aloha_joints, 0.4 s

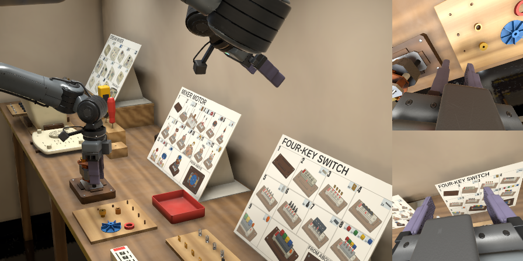R joints 28 61 -46 132 -56 -71 137, 471 -281 476, 74 -16 -65, -28 -95 -9, 94. L joints -8 17 -17 83 -36 -66 6, 316 219 107, 0 0 -100, -74 -68 0, 31. Torso joints 754. Base. Camera -417 -1061 720, 63 72 -31, 75 -66 0
[-0.143, 0.298, -0.296, 1.456, -0.636, -1.153, 0.113, 0.33, 0.491, 1.073, -0.800, 2.311, -0.980, -1.244, 2.383, 1.00, 0.754, 0.000, 0.000, 0.000]

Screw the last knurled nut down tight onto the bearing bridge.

[-0.199, 0.147, -0.311, 1.387, -0.174, -1.147, 0.462, 0.33, 0.491, 1.074, -0.801, 2.311, -0.979, -1.243, 2.382, 1.00, 0.754, 0.000, 0.000, 0.000]
